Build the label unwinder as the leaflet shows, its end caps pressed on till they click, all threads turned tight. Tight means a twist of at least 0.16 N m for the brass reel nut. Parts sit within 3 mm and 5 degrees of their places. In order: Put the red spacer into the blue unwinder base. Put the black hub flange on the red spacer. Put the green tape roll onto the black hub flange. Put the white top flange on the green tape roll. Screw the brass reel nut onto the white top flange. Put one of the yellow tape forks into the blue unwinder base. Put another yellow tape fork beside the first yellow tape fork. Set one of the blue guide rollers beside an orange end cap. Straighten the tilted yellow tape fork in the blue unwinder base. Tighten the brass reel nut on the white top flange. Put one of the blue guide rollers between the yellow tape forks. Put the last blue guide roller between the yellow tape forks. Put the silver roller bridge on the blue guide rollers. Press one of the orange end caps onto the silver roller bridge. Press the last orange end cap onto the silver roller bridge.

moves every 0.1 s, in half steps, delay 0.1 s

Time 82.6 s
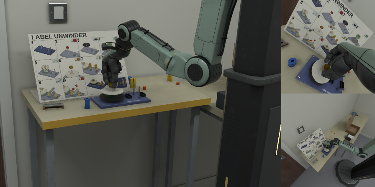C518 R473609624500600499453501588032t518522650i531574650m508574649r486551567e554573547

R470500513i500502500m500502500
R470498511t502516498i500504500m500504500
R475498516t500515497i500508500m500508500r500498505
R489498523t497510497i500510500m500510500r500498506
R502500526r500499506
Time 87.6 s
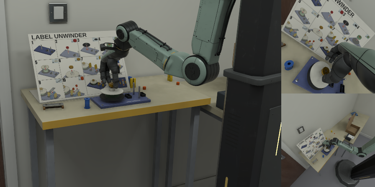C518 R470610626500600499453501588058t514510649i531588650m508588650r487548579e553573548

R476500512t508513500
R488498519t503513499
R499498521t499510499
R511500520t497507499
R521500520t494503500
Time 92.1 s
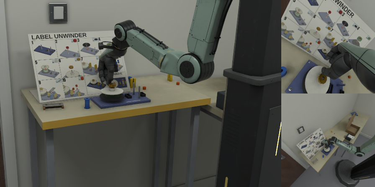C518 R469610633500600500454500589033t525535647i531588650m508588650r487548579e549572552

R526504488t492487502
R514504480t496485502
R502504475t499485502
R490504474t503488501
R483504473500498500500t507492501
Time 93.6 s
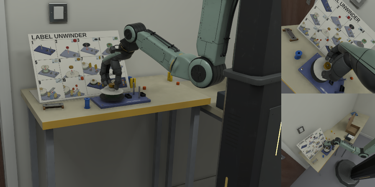C518 R474610622500600500436500577044t520524648i531588650m508588650r487548579e558574544

Ri500496500m500495500
Rt500504500i500496500m500496500
Rt500503500i500496500m500496500
Rt500503500i500496500m501496500
Rt500503500i500496500m501496500
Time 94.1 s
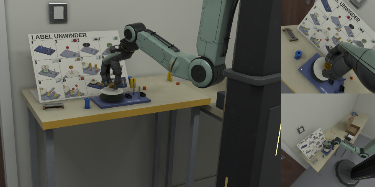C518 R474610622500600500436500577032t520529648i531581650m508581649r487548579e558574544

Rt499503500i500496500m500496500
Rt499504500i500496500m500496500
Rt500504500i500496500m500496500
Rt500499500i500495500m500501500
Rt500501500i501500500m500499500
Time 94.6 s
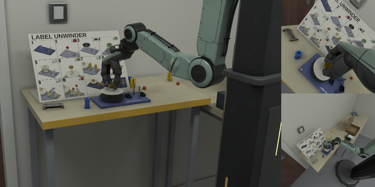C518 R474610622500600500436500577024t519532649i531576650m508576650r487548579e558574544

Rt501514496i499495498m499493497r500500499
Rt502525492i498490496m499488495r500500496
Rt502526492i498489496m499488495
R500500500500510500500m500488495r500500496
R500498500500522500500r500500497
R500498500500528500500r500500497
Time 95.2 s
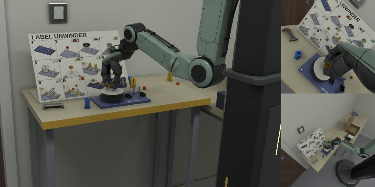C518 R474611622500600500439500579020t519535648i531574649m508575649r487549575e558574544

R500500500500528500500m499487495r500501497
R500500500500530500500
R502498501500532500500t504524493r500501497
R502500501500532500500
R500500502500530500500t505525492i498489497m499486494r500501497
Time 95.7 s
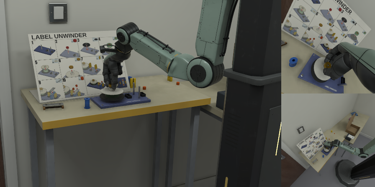C518 R474611621500600500463500593019t518536648i531573649m508576650r487550571e556573545

R502498500500530500500t506529490i497488496m499484493
R502500501500528500500t507532488i497486495m499483492r500502499
R500500502500528498500t507533487i497485494m500482492
R500498500500528498500
R500500500500526500500t508533487
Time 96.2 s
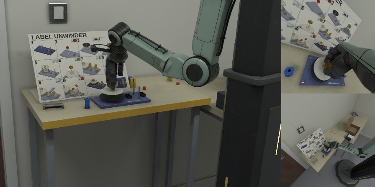C518 R474611622500600500490500599018t517536648i531573649m507575649r486552568e552573547

R502500500500524500500
R502500500500524500500
R500500500500522498500t511533487
R500500500498520499500
R502500500498520500500
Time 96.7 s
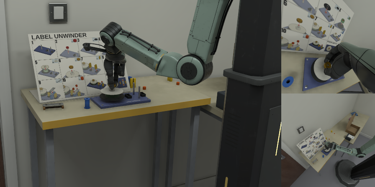C518 R474611622500600500512499599018t515536648i531572649m509576650r486552568e548572549

R502500500500520500500
R502500500500518500500t513533487
R500500500500512500500
hold
hold
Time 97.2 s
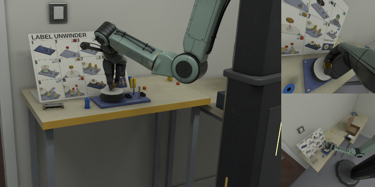C518 R474611622500600500527500596019t516536648i531572649m509576650r486552568e544572550

R500500500500510500500t514534486m498481491
R500500500500518500500
R500500500500520500500
R502500500500520500500
R500498500498520500500
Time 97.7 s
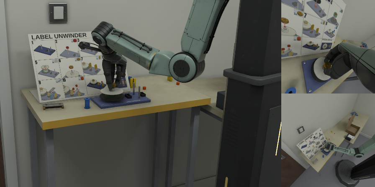C518 R474611622500600501536500593018t516536648i532573649m507575649r486552568e542571551

R499498502498520500500t514533487i495482494
hold
R500500500500506498500
Rt503532487i497484494
Rt490524490i498487495m500484493
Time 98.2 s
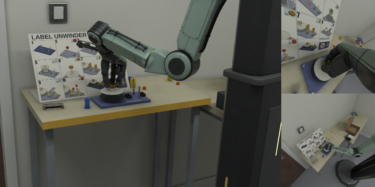C518 R474611622500600500547500588008t534545646i530571649m507574649r486552568e538570553

R499498496500500500500t488508497
R499498494t488510496i498486495m500484494
Rt489511496
Rt489512495i499485495m501483493
Rt492511495i498485494m500483492
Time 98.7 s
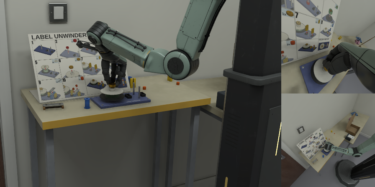C518 R474611623500600501548499588000t536559641i529569649m507571649r486552568e537570554

Rt491504499i499490497m500489495r500499501
Rt489485505i500505499m500503498r500497506
Rt489466507i501517501m501515500r500498508
Rt488465508i501519502m500516501
Rt486462507i501513502m500514502r500499506
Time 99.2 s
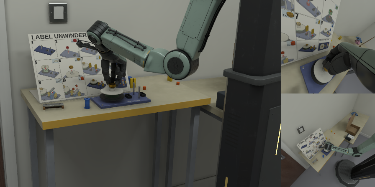C518 R473610624500600501548499588001t535555642i530575649m508576648r487549573e537570554

Rt487480501m500505501
R502498501t494496500
Rt499504500i500500499r500500501
Rt501506500
hold
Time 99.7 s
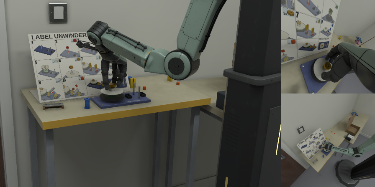C518 R474610622500600500547500588048t518521649i531588651m508588650r487548579e538570553

R501490498
R503478493
R501468494498498500500
R500466498
R498476500500500500500
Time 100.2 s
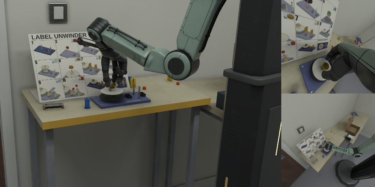C518 R474606621500600500547500588045t519524649i531588650m508588650r487548580e537570553

R500490500
hold
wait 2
Rt500498501i499504501m500497498
Rt500488502i497515502m499482488
Rt500475501i494525501m499470469
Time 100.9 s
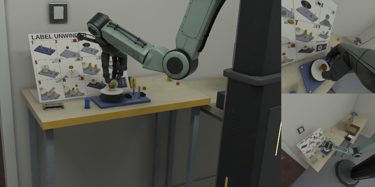C518 R474603622500600500547500588045t519524649i531589650m508587650r487548580e537570554

Rt501470499i493525499m500473456
Rt501476497i493521496m502485461
Ri495511497m501495478
Rm500497491
Rm500500493
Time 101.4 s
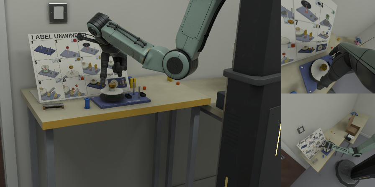C518 R474603621500600500547500588081t520488648i521624649m508553596r487548580e537570554

Rt500501500i500494501
R506498509500498500500t500504501i500491501
R515496521500496498500t500507501i500489501
R530496538500494498500t499509501i499490501
R541494552501490498500t499510500i499490500
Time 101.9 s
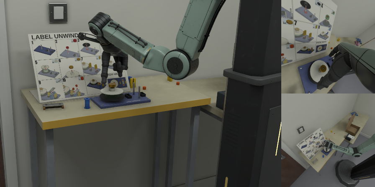C518 R476603624501600500546500589073t520491648i520615650m508553590r487548580e537570554

R553494570501482496500t500510500i500490500
R561492582501476494500t500510500i500490500
R566494589502470491500t500510500i500490500
R569496591504466489500t500511500i500489500
R569500591504462489500t500510500i500489500
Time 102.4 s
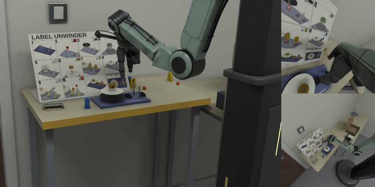C518 R491601643506600500528499596048t519508649i519598650m508553590r487548580e543571558

R567502591504460489500t500510500i500495500
R567508591504460489500t500510500i500496500
R567514591504458489500t500501500i500496500
R565518592504458489500t501510498i502484497m500500498r500500498
R565518594504460489500t500501500i500499500m500500501r500500501
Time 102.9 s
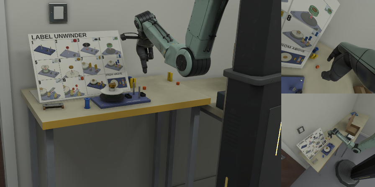C518 R510603668516599505490497599029t519522649i520588650m508552589r487548580e549570564

R565516594504462489500i499503500m500500501r500500501
R567514593504462489500t500499501i499507501r500500501
R567512591502466491500
R567510591503470493500t500502500
R561506584503476495500
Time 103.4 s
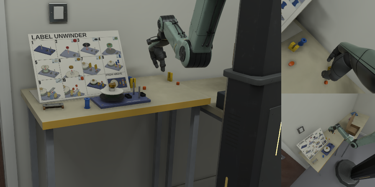C518 R528607694523597512455499589025t520524649i520586650m508552590r487548580e552565580

R552506572503484495500
R540504556501490498500
R528504541
R515502521502498500500
R503500505
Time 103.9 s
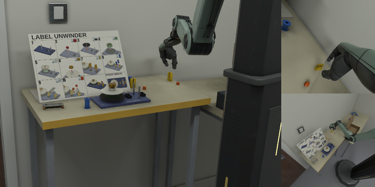C518 R542609712524596516443500582024t520526649i520586650m508552590r487548580e557558595

hold
hold
R500500500
hold
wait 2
R498514499
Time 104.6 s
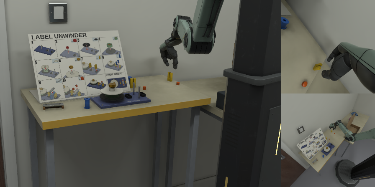C518 R542609713524596517443500582024t520526649i520586650m508552590r487548580e557557596

R497530497500502500500
R497538495
R497540497500502500500
R497536497
R498526499
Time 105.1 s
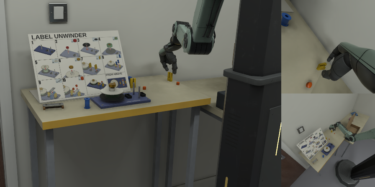C518 R542616713524596516444500583024t520526649i520586650m508552590r487548580e557558595

R500514498
hold
hold
hold
Rt500502500i500499500
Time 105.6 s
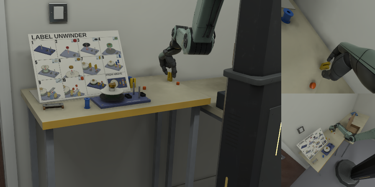C518 R541620712524596516444500583024t520526649i520586650m508552590r487548580e557558595

Rt500506500i500496500
Ri500496500
Rt500505500i500495500
Rt499505500i500495500
Rt500504500i501495500
Rt500504500i501495500
